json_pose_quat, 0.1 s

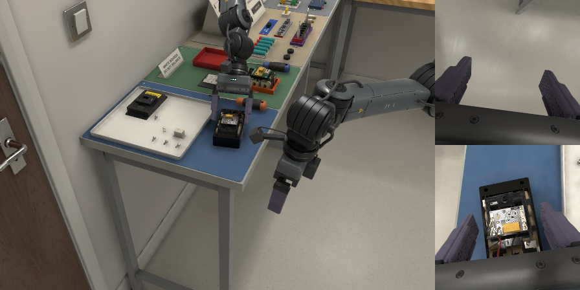R 399 -194 57, 46 45 -76, 69 -72 0, 86. L 500 146 109, 5 -14 -99, -89 -46 2, 94. Base. Camera 954 566 742, -43 -64 -64, -82 57 -1
{"right": {"position": [0.399, -0.194, 0.057], "rotation": [0.130, -0.871, -0.352, -0.319], "gripper": 0.086}, "left": {"position": [0.500, 0.146, 0.109], "rotation": [0.048, 0.854, -0.515, 0.058], "gripper": 0.094}, "base": [0.000, 0.000, 0.000]}

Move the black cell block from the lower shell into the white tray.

{"right": {"position": [0.398, -0.193, 0.054]}}
